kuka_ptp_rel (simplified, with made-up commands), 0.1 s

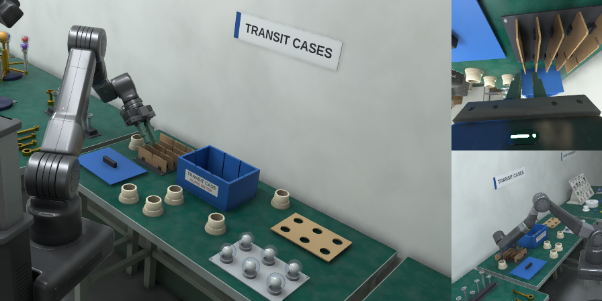R joints -21 58 68 -33 86 -39, 612 23 897, -22 -66 -72, 95 -32 0, 20. Torso joints 428. Base. Camera -907 -827 1729, 84 31 -44, 39 -91 11

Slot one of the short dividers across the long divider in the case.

PTP_REL {A1 -1.13, A2 1.59, A3 -1.86, A4 -0.30, A5 2.13, A6 0.53}
